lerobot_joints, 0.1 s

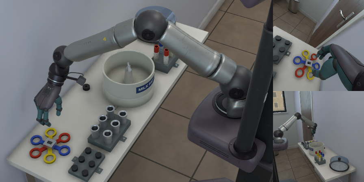R joints -26 57 -1 63 -136 -52 90, 581 373 140, 0 -1 -100, -1 100 -1, 41, tips 15 19 124, 24 75 125, 6 75 125, -10 40 66, -21 39 59. Torso joints 716. Base. Camera -320 1060 1365, 43 -56 -71, -80 -60 0
{"j1.pos": -26.3, "j2.pos": 56.5, "j3.pos": -0.8, "j4.pos": 63.4, "j5.pos": -135.7, "j6.pos": -51.9, "j7.pos": 89.6, "grip.pos": 43, "thumb_x.pos": 15.3, "thumb_y.pos": 18.7, "thumb_z.pos": 124.1, "index_x.pos": 23.6, "index_y.pos": 75.1, "index_z.pos": 125.3, "middle_x.pos": 6.0, "middle_y.pos": 75.2, "middle_z.pos": 125.0, "ring_x.pos": -9.8, "ring_y.pos": 40.0, "ring_z.pos": 66.0, "little_x.pos": -21.2, "little_y.pos": 38.9, "little_z.pos": 59.1, "t1.pos": 716.4, "forward.pos": 0.0, "left.pos": 0.0, "turn_left.pos": 0.0}

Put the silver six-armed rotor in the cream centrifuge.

{"j1.pos": -26.8, "j2.pos": 68.0, "j3.pos": 1.3, "j4.pos": 50.6, "j5.pos": -138.2, "j6.pos": -56.6, "j7.pos": 85.3, "grip.pos": 43, "thumb_x.pos": 15.4, "thumb_y.pos": 18.4, "thumb_z.pos": 124.1, "index_x.pos": 23.6, "index_y.pos": 75.7, "index_z.pos": 125.3, "middle_x.pos": 6.0, "middle_y.pos": 75.6, "middle_z.pos": 124.4, "ring_x.pos": -10.1, "ring_y.pos": 40.1, "ring_z.pos": 66.3, "little_x.pos": -20.8, "little_y.pos": 38.9, "little_z.pos": 59.0, "t1.pos": 715.9, "forward.pos": -0.1, "left.pos": -0.1, "turn_left.pos": 0.0}
